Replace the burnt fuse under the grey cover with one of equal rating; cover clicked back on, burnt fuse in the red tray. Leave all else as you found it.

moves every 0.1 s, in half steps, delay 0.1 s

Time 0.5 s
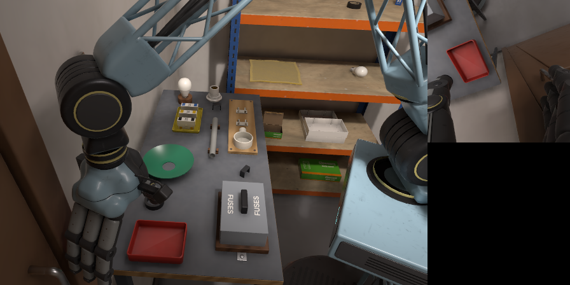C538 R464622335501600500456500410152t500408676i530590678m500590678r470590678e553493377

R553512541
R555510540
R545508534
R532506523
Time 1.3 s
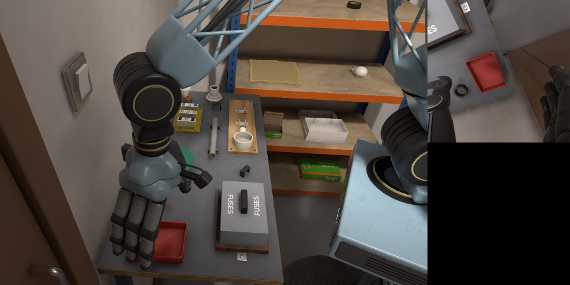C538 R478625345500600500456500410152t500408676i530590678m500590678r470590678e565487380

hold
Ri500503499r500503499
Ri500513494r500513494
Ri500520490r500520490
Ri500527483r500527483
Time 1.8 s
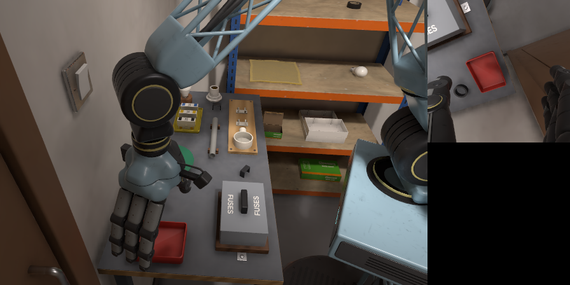C538 R478625345501600500456500410152t500408676i530594677m500590678r470594677e564487380

Ri500521485r500521485
Ri500514489r500514489
Ri500507494r500507494
hold
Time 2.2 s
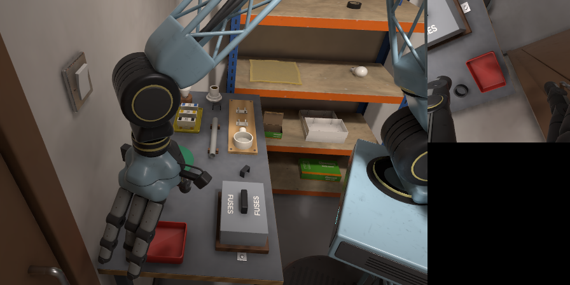C538 R478625345501600500456500410152t500407676i530621660m500590678r470621660e564487380

hold
R506500506500504500500t500504500m500496500
R513502511500510500500t500507500m500493500
R527504519500518500500t500510500m500491500
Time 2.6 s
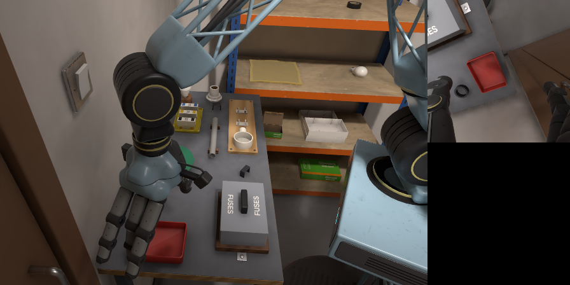C538 R478625346501600500454500411152t500410676i530624657m500587678r470624657e565487380

R536508528500526500500t500510499m500490499
R545510534500532500500t500509499m500490499
R549510539500536500500t500508500m500490500
R555510540500538500500t500507500m500490500
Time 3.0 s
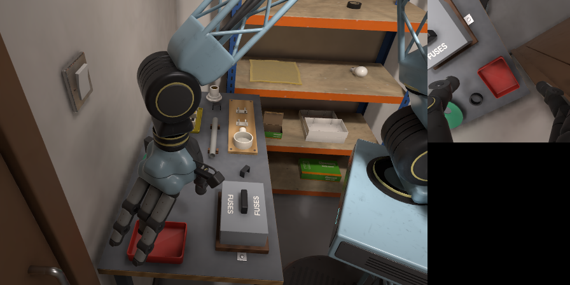C538 R485626350501600500441500420132t500421676i530624657m500576678r470624657e570485380

R555510540500540500500t500506500m500489500
R555510540500540500500t500507500m500489500
R553512541500538500500t500507500m500489500
R553512541500538500500t500508499m500489500
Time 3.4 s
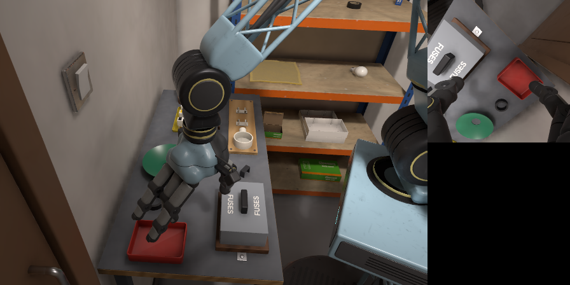C538 R497629359500600500418500442109t500429676i530624657m500561678r470624657e580482380

R553510541500538500500t500508499m500488500
R553510541500538500500t500509500m500488500
R552510539500538500500t500509500m500488500
R553512541501538497500t500509500m500489500
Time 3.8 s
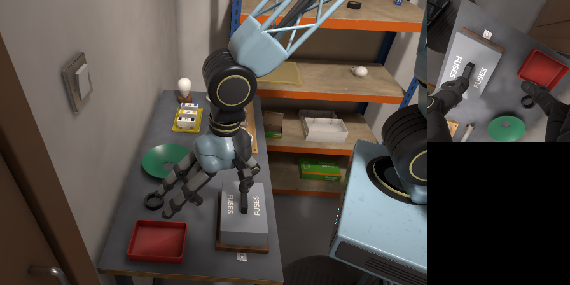C538 R508631368499600499406499466086t500438676i530624657m500547678r470624657e588480380

R553512541501540497500t500509500m500489500
R551512538500538500500t500509500m500489500
R547510535500534500500t500510500m500488500
R537508529500526500500t500511500m500489500
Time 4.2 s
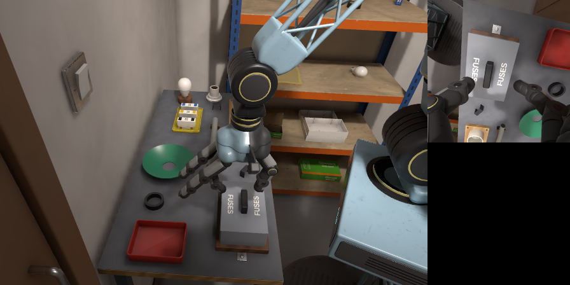C538 R519634376499600499400499494062t500448676i530624657m500534678r470624657e596478380

R525504520502518499500t500512500m500495500
R516502512502510499500t500512500m500496500
Rt500512500
Rt500512500
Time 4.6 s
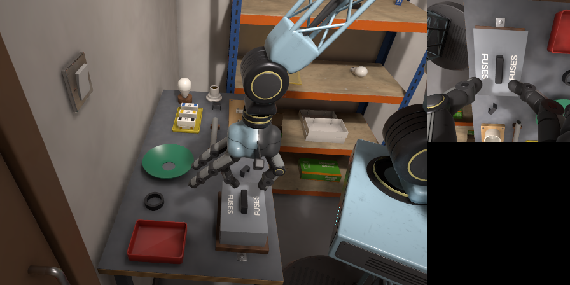C538 R524634379500600500400500505043t500460676i530624657m500526678r470624657e600478380

R500500500500500500500t500503499m500494498
Rt500501500m500499500
Rt500502500m500501500
R500508496t500504500
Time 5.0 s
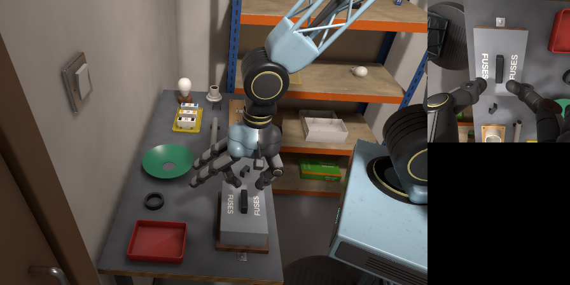C538 R524634379500600500400500505032t500468676i530624657m500523677r470624657e600478380

R500520488t500505500
R500536484500498500500t500505499i500499501m500491498r500499501
R501548486t500516495i500494505m500474490r500494505
R500546491t500501501i500501500m500502501r500501500
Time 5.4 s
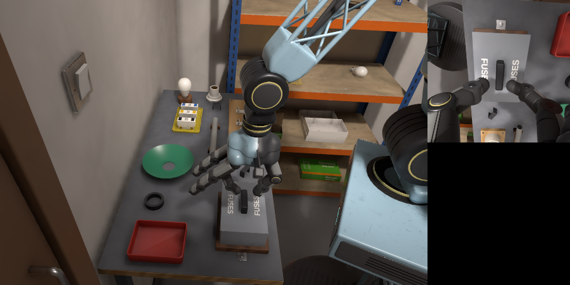C538 R524640377500600500400500505023t500473675i530624657m500520677r470624657e596478380

R501536497t500497501m500506503
R504524500t500497502m500510507
R504522500t500503501
R504524500
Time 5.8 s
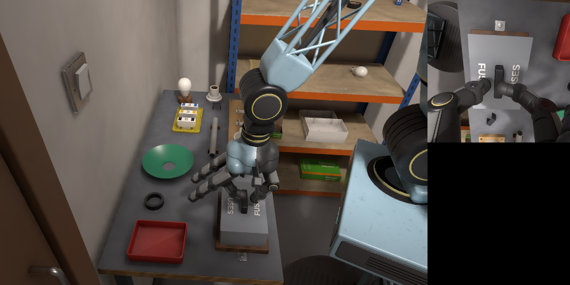C538 R523643376499600500400499505008t500475675i530624657m500507669r470624657e590479381

Rt500504500m500511509
R507524501t500505500
Rt500502500
R509526500t500500499
hold
R509528500
Rt500501500m500515510
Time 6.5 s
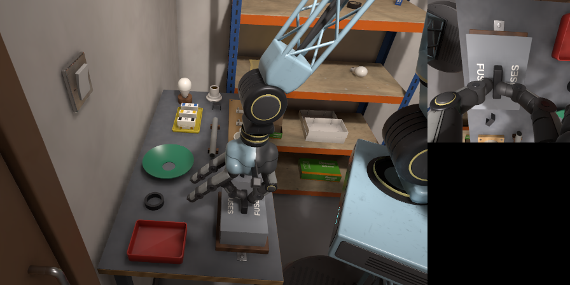C538 R523644376498600500400498505004t500478676i530625657m500505668r470625657e590479381

R509526500t500514495i500496503m500498504r500496503
Rt500525489i500493506m500483496r500493506
Rt500532484i500493506m500473489r500493506
R504514500t500524488i500497503m500483494r500497503
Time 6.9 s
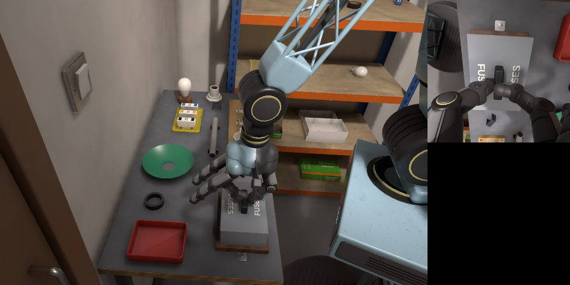C538 R523644376499600500400499505000t500482674i530621660m500502666r470621660e589479381

R500500500t500506497i500502498m500504506r500502498
R500496500t500490501i500506495m500523511r500506495
R498494501t500486502i500506495m500528512r500506495
R498496501m500530511
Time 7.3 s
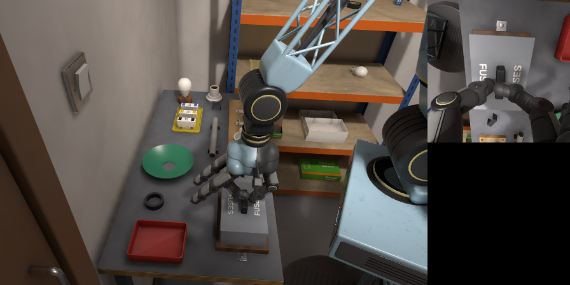C538 R524644376500600500400500505000t500480674i530622659m500503668r470622659e590479381

Rm500530510
Rm500529509
Rm500531509
Rm500532509
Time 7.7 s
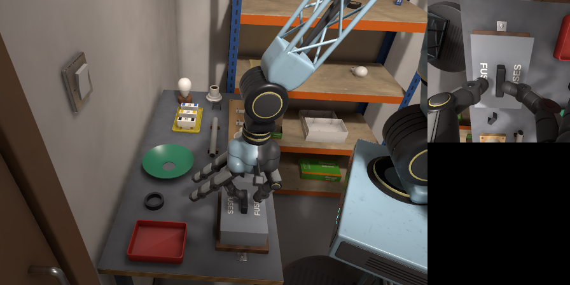C538 R524643376499600500400499505030t500470676i530625657m500523676r470625657e592479381

R498496501m500502500
R502480499m500489498
R502480499m500487497
hold
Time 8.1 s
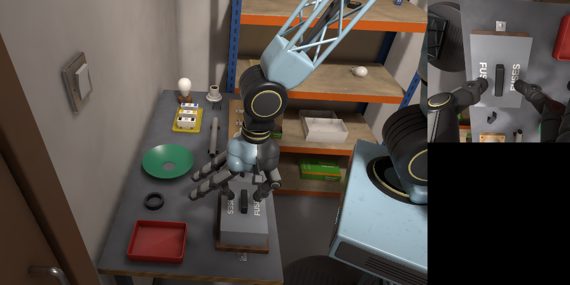C538 R524641376499600500400499505041t500470676i530625657m500534679r470625657e592479381

Rm500496499
hold
Rm500499500
R498508501
R498518501
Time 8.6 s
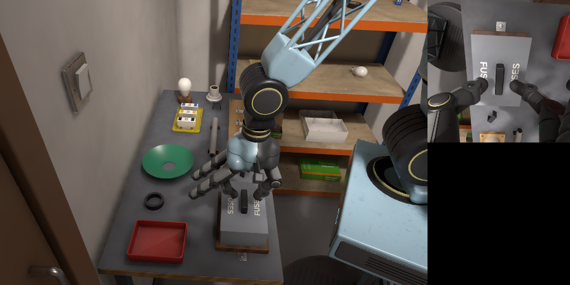C538 R524641376500600500400500505035t500470676i530625657m500529678r470625657e594479381

R500524500
R503524501
R501518502
R500512500t500501500
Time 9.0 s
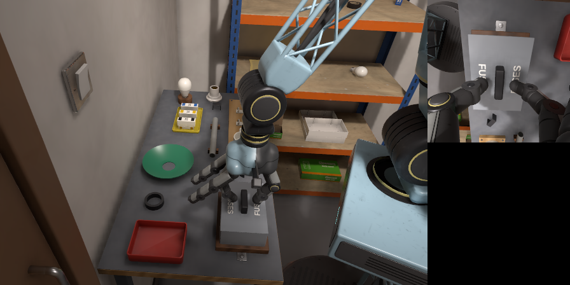C538 R524644376500600500400500505036t500470676i530625657m500529678r470625657e589479381

R500506500t500504500m500496500
Rt500505500m500495500
R501502502t500505500
R500504500t500505500m500495500
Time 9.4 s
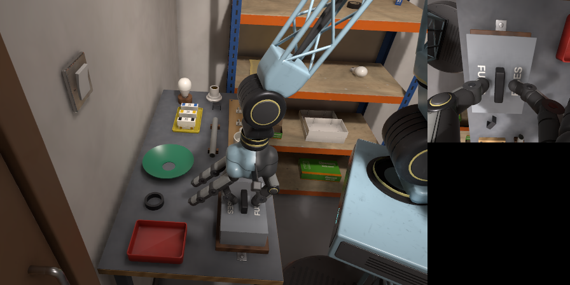C538 R524646376500600500400500505030t500472676i530625657m500526678r470625657e587480382

Rt500505500m500495500
R500504500t500505500m500495500
Rt500505500m500495500
Rt500505500m500495500
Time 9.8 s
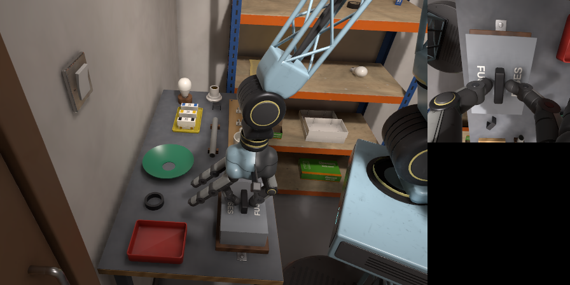C538 R524647376500600500400500505019t500478676i530625657m500520678r470625657e586480382

Rt500505500m500499500
Rt500505500m500501500
Rt500508497i500499501m500486495r500499501
R500492500t500519491i500496504m500467484r500496504
R500482500t500529483i500492507m500453471r500492507
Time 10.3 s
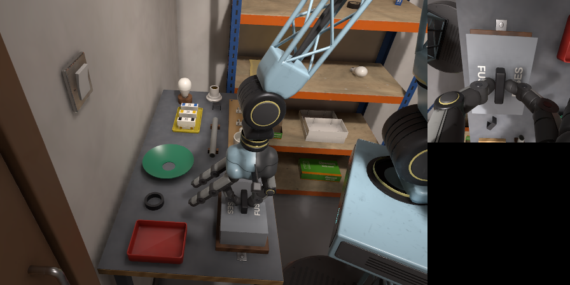C538 R524647376500600500400500505012t500483676i530624657m500518678r470624657e586480382

R500464500t500531482i500491507m500453469r500491507
R502450499t500531483i500492506m500452470r500492506
R501438506i500492506r500492506
R502426515i500492505m500452469r500492505
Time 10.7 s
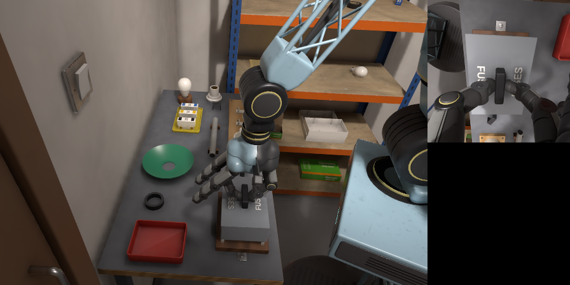C538 R524641376499600500400499505008t500485675i530615665m500517678r470615665e593479381

R505434545i500492505r500492505
R508460578500500500500
R507484602i500493504r500493504
R508494608
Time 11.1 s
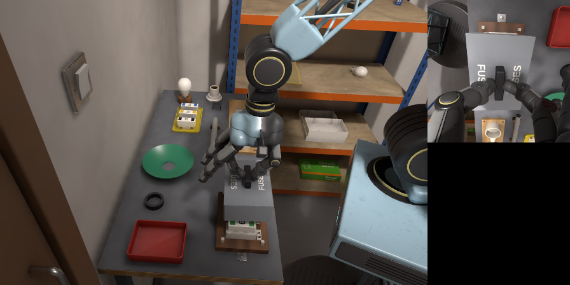C538 R525629385499600500400499504008t500485675i530606671m500517678r470606671e607477379

R510498607503500501500
R510502607i500496502r500496502
R508510608503500501500
R508518603501500502500
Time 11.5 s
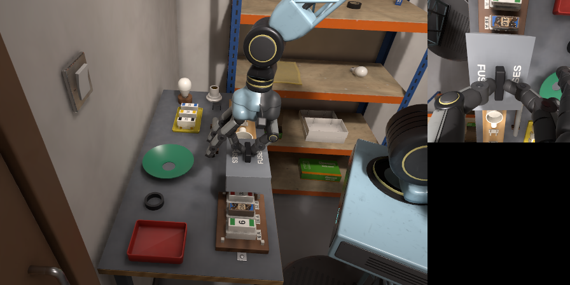C538 R527628406498600499400498504008t500485675i530600674m500517678r470600674e606477382

R507536581i500498501r500498501
R504556553
R502560524
R500546509503500501500
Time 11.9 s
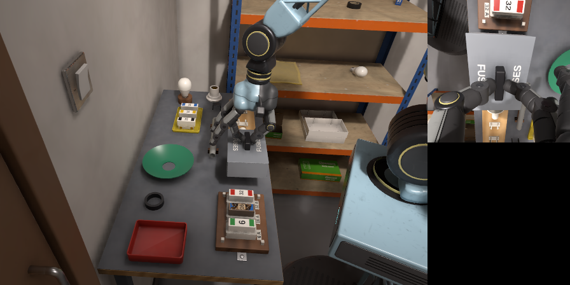C538 R528635423498600499400498505008t500485675i530598675m500517678r470598675e597478388

R500524500
R501510497
hold
hold
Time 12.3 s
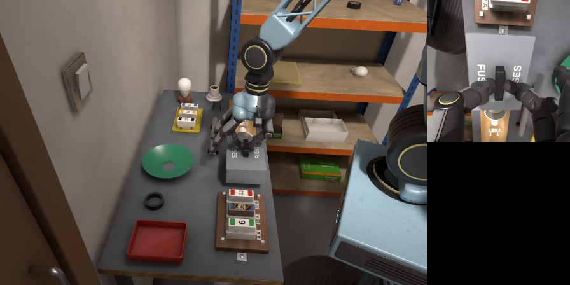C538 R528642424497600500400497504008t500485675i530597676m500517678r470597676e591480391

R501504502505500504500
R500512500508500507500
R502526499
R502536499
